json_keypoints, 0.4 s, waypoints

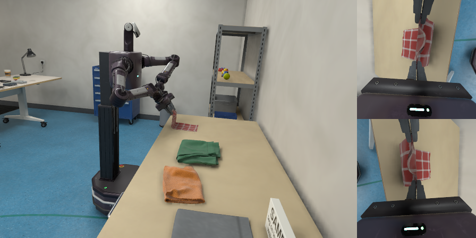R 416 -100 917, 63 23 -74, 77 -1 64, 2. L 415 17 918, 62 -24 -75, -77 0 -64, 2. Base. Camera 668 -1842 1417, -11 95 -29, 99 13 6
{"right": {"points": [341.0, -128.5, 1005.7, 407.7, -100.4, 909.4, 424.8, -100.5, 923.8]}, "left": {"points": [341.0, 45.5, 1007.4, 406.8, 16.6, 910.6, 423.9, 16.5, 924.8]}, "base": [0.0, 0.0, 0.000]}

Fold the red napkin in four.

{"right": {"points": [392.9, -129.3, 1016.9, 446.5, -101.8, 912.7, 463.5, -101.9, 923.4]}, "left": {"points": [395.4, 44.6, 1021.6, 449.1, 15.8, 917.7, 466.1, 15.7, 928.5]}, "base": [-0.1, 0.0, 0.000]}
